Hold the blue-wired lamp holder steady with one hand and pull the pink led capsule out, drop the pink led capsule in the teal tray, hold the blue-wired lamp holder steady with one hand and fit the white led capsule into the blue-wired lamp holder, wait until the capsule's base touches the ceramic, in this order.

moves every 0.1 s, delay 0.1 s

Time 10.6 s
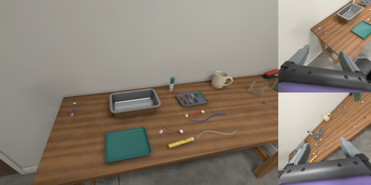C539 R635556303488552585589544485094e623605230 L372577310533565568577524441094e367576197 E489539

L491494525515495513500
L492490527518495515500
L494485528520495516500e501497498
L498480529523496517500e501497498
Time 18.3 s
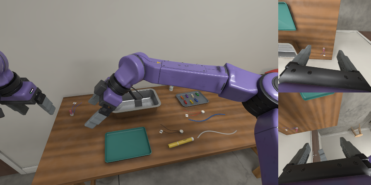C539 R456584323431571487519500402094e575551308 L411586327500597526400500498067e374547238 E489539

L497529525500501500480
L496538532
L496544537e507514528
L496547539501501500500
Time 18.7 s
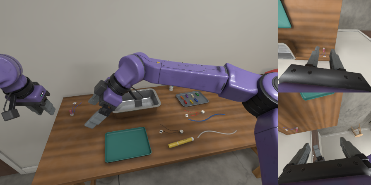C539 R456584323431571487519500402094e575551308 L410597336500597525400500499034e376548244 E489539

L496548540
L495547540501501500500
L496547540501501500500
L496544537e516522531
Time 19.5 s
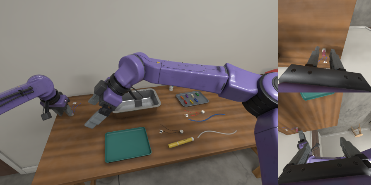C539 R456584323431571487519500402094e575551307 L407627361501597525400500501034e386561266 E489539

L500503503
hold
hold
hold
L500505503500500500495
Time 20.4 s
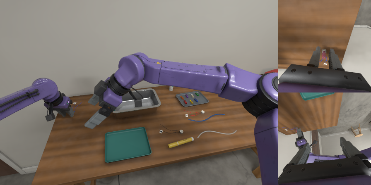C539 R456584323431571487519500402094e575551308 L406632364501597526400500502029e388564269 E489539

L500514505
L500508502501500501497
hold
hold
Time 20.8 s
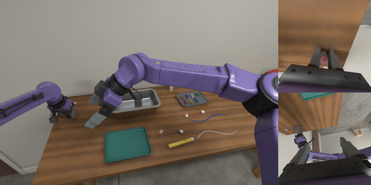C539 R456584323431571487519500402094e575551308 L406637366500597526400500502026e390567271 E489539

L500499500500500500495
hold
L500499500500500500495
hold
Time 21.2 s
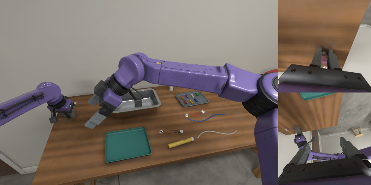C539 R456584323431571487519500402094e575551308 L406637366500597526400500502017e390567271 E489539

L500500500500500500495
hold
L500500500500500500495
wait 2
R500501500500500500460 L501496499
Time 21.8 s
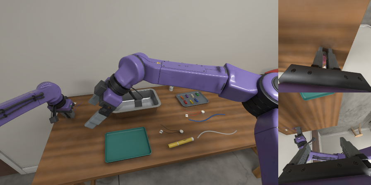C539 R456584323431571487519500402094e575551308 L406637366500597526400499502016e390567271 E489539

R499502501500500500460 L502492497500502500500
R497506502500500500460 L504492493500508500500
R495509503500500500476 L506495489500514500500
R493513504 L507499485500519499500e487503489
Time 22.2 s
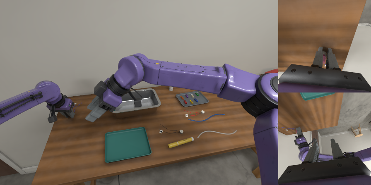C539 R456585324431571486519500402030e575552308 L407635365501596526400499507016e389566270 E489539

R492516505 L508500483500522499500e486505488
R490519507 L509500482499523500500e487506488
R488522508 L510500482499523500500
R487525509 L510500481499523500500
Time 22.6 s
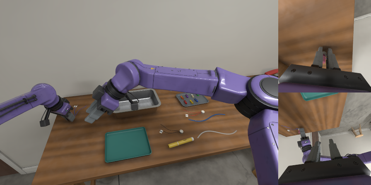C539 R453591326431571486519500402030e572554309 L410635359508596525406500533016e384567266 E489539

R487526509 L509500481500523500500
R486527509 L509500481500523500500
R486527509 L509500481500523500500
R486527509 L510500481499523500500
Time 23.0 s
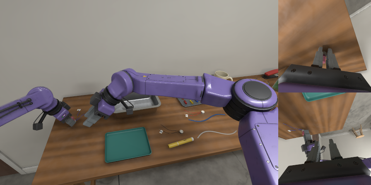C539 R448601329431571486519500402030e567558312 L413635352515597522418499558016e381568262 E489539

R487527509 L510500481499523500500e493505491
R487526509 L509500481500523500500e493507492
R486526510 L509500480500523499500
R486526509 L508500480500523499500
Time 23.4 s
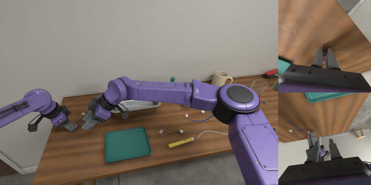C539 R443609332431571486519500402030e561563313 L417635346519597517435499576016e378569259 E489539

R487525509 L509500480499523500500
R489523508 L509500481499523500500
R491519507 L509500481500522500500
R492515505 L508500483500520500500
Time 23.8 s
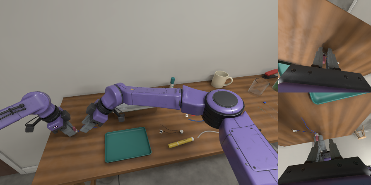C539 R438619335431571486519500402030e555569314 L420635339524597510463500593016e376570256 E489539

R494512504 L506501486500517500500
R495508503 L504504491
R497506502 L502508496500505500500
hold
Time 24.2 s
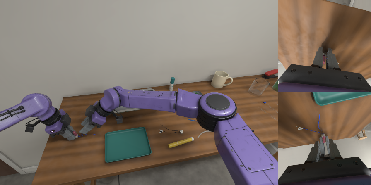C539 R436623336431571486519500402030e552572314 L422635335526596506480500598016e375571255 E489539

L500504500
hold
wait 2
R497503500500500500492
R494508500
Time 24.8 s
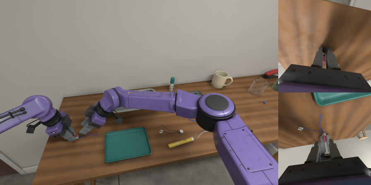C539 R436624337431571486519500402030e551572314 L422637334525597506481499598016e375571255 E489539

R488515498
R484520498
R483520498
R485516498
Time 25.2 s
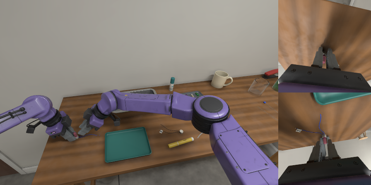C539 R432628336431571486519500402022e547575314 L422637334525597505481499598016e375571255 E489539

R488510498
R491505498
R494502499
hold
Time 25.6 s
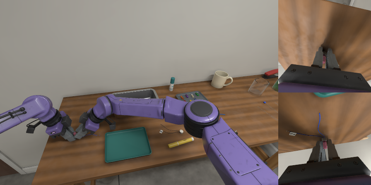C539 R428632336431571486519500402022e542578313 L422637334526597505481499598016e375571255 E489539

hold
R500500500500499501492
hold
R501500501500500500494
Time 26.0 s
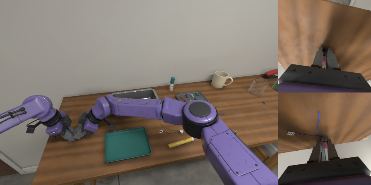C539 R427633335431571486520500402013e542578313 L422637334525597506481499598016e375571255 E489539

hold
hold
hold
R500497500500500500496
R500494500
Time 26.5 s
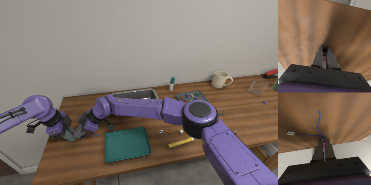C539 R427633335431571486520500402011e542578313 L422637334526597506481499598016e375571255 E489539

R500492500
R500490500
R501488500
R502487501
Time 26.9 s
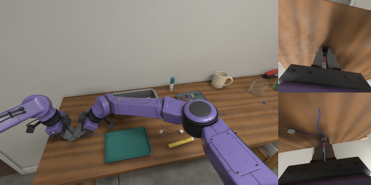C539 R427631335431571486520500402011e542577313 L422636334526596506481499598016e375571255 E489539

R505488501
R505489500
R504492500
hold
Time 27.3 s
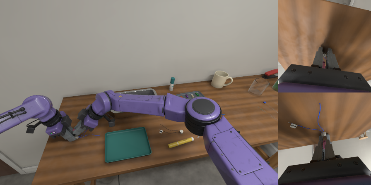C539 R428627336430571486520500402011e543575313 L422637334525597505481500598016e375571255 E489539

hold
hold
R506497501
R513493501
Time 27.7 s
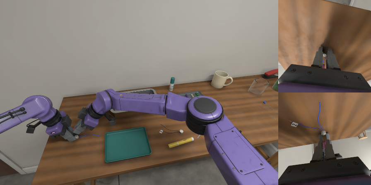C539 R428625336430571486520500402011e544574313 L422637334526597505481499598016e375571255 E489539

R523489502502498499500
R530488500504496497500
R530491499509493493500
R526495497512490490500
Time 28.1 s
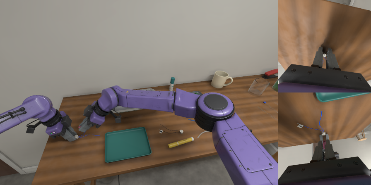C539 R436622336432572487522503403011e550571314 L422637334526597505481499598016e375571255 E489539

R522498496515487488500
R520500495515486488500
R520501495516487488500
R520501494515487488500
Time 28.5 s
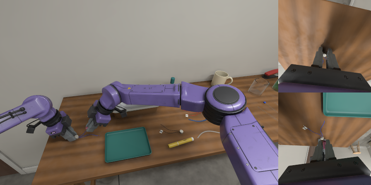C539 R444621335444582491538516409011e554564313 L422637334526597505481499598016e375571255 E489539

R520501494516487488500
R519501494515487488500
R520501494516487488500
R520501495515487488500
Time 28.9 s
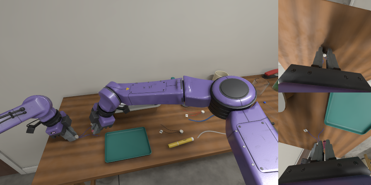C539 R451622333457590500554526420011e554556311 L422637334526597505481499598016e375571255 E489539

R520500495516487488500
R520500495515487487500
R519500495516487488500
R519500495515487488500
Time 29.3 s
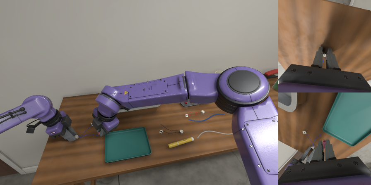C539 R458622331469594512570531436011e554548309 L422637334525597505481500598016e375571255 E489539

R519500495515487488500
R519499496515487488500
R519499496516487488500
R519499496516487488500
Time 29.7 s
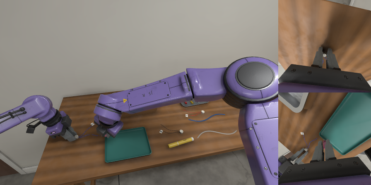C539 R464622330478595524582531452011e554540305 L422637334526597505481499598016e375571255 E489539

R519499495516487488500
R519498495515487488500
R518498495515487488500e492477482
R518498495516487488500e491478481 Le500504500
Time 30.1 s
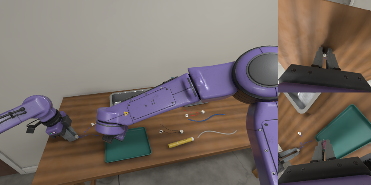C539 R472621328487590542593525474011e553533300 L422637334526597505481499598016e375571255 E489539

R518498496516488488500e490479480
R518498495516488488500
R517498496515487488500
R517500496515487488500
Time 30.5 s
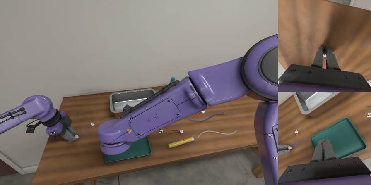C539 R478620327492582557599515494011e550526293 L422637334526597505481500598016e375572255 E489539

R516505496514488489500
R514513496512490491500
R509524497508494494500
R504532499
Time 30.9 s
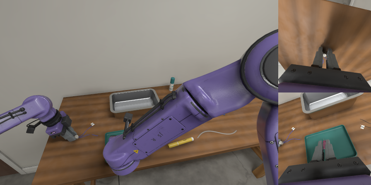C538 R483623325492572569600502509011e545522288 L422637334525597506481499598016e375572255 E489539

R501530499
R500522500500500500515
R500511499
hold
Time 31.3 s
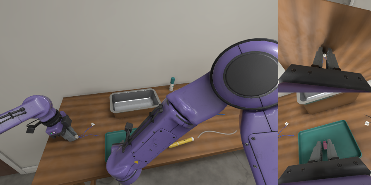C539 R484633325493571570599500510026e538526290 L422637334526597505481500598016e375572255 E489539

hold
hold
hold
R500494500
R500486500e507490493
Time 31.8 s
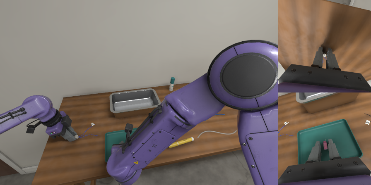C539 R484633325493571570599500510026e537527290 L422637334526597505481499598016e375572255 E489539

R500470500e516483487
R502457501e526478482
R509450508e539477482
R519452516e547481483
